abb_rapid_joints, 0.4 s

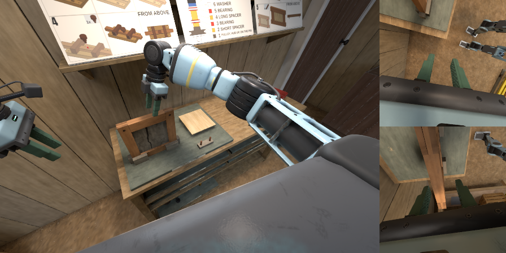R joints 93 10 -68 57 88 -94 120, 567 -37 313, -6 29 -95, -96 -27 -3, 51. L joints 85 52 -56 112 -84 102 -20, 415 228 364, 5 -23 -97, -98 -19 0, 34. Torso joints 512. Base. Head -20 45. Camera 97 -28 659, 67 -24 -71, -34 -94 0
T_ROB_R: MoveAbsJ [92.7,10.4,-68.5,57.0,88.1,-93.8,119.6], vmax, fine, tool0;
T_ROB_R: g_MoveTo 50.5;
T_ROB_L: MoveAbsJ [85.4,51.8,-55.8,112.3,-84.2,101.7,-19.6], vmax, fine, tool0;
T_ROB_L: g_MoveTo 33.8;
Set_torso [511.7];
Set_base [0.0,0.0,0.0];
Set_head [-20.0,44.9];

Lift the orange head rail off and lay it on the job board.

T_ROB_R: MoveAbsJ [93.1,4.1,-67.6,49.7,87.2,-91.4,125.1], vmax, fine, tool0;
T_ROB_L: MoveAbsJ [85.4,51.8,-55.8,112.3,-84.2,101.8,-19.6], vmax, fine, tool0;
Set_base [-0.1,-0.2,0.0];
Set_head [-19.9,44.9];
